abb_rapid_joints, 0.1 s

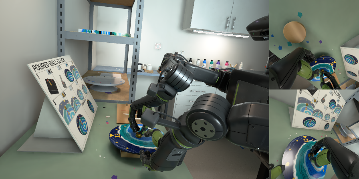R joints 102 -4 -94 78 72 -108 120, 500 50 908, 0 0 -100, 73 -69 0, 10, tips 17 33 125, 24 58 125, 6 59 125, -10 40 66, -21 39 59. L joints 113 63 -114 107 -61 49 -48, 496 170 925, 24 -94 -25, -10 -28 95, 35, tips 15 -23 124, 21 -72 125, 4 -74 126, -12 -76 122, -27 -80 110. Torso joints 288. Base. Camera 589 604 1181, -11 -97 -24, -99 9 9
T_ROB_R: MoveAbsJ [102.4,-3.7,-94.2,78.2,71.8,-108.0,120.1], vmax, fine, tool0;
T_ROB_R: g_MoveTo 10.5;
T_ROB_R: Set_thumb [16.8,33.2,124.6];
T_ROB_R: Set_index [23.7,58.2,124.6];
T_ROB_R: Set_middle [6.3,59.1,125.0];
T_ROB_R: Set_ring [-9.9,39.8,66.2];
T_ROB_R: Set_little [-21.4,39.2,59.4];
T_ROB_L: MoveAbsJ [113.2,63.3,-114.0,107.2,-60.7,49.4,-48.3], vmax, fine, tool0;
T_ROB_L: g_MoveTo 35.2;
T_ROB_L: Set_thumb [15.1,-22.9,124.0];
T_ROB_L: Set_index [20.8,-72.4,125.1];
T_ROB_L: Set_middle [4.1,-73.8,125.5];
T_ROB_L: Set_ring [-12.1,-75.9,121.7];
T_ROB_L: Set_little [-27.3,-79.9,109.6];
Set_torso [287.7];
Set_base [0.0,0.0,0.0];

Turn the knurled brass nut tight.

T_ROB_R: MoveAbsJ [103.0,-3.8,-93.9,78.1,71.9,-108.5,119.9], vmax, fine, tool0;
T_ROB_R: g_MoveTo 9.5;
T_ROB_R: Set_thumb [15.7,34.2,124.5];
T_ROB_R: Set_index [23.7,58.3,124.6];
T_ROB_R: Set_middle [6.3,59.0,124.9];
T_ROB_R: Set_ring [-9.9,39.9,66.3];
T_ROB_R: Set_little [-20.9,39.2,58.9];
T_ROB_L: MoveAbsJ [113.2,63.3,-114.0,107.3,-60.8,49.4,-48.2], vmax, fine, tool0;
T_ROB_L: g_MoveTo 35.0;
T_ROB_L: Set_thumb [14.9,-22.8,124.1];
T_ROB_L: Set_index [20.9,-72.3,125.1];
T_ROB_L: Set_middle [4.1,-73.7,125.9];
T_ROB_L: Set_little [-27.3,-80.0,109.5];
